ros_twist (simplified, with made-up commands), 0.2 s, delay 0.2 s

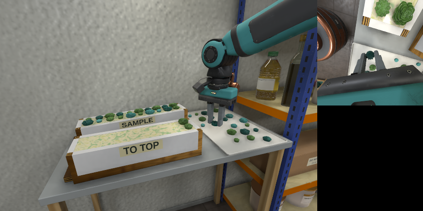R 619 215 97, 0 0 -100, 86 50 0, 25. Camera 184 507 334, 92 -20 -33, -23 -97 -5

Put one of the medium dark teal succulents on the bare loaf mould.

twist: {linear: {x: 0.038, y: 0.198, z: 0.042}, angular: {x: 0.04, y: -0.02, z: -0.37}}
gripper: {position: 0.023}
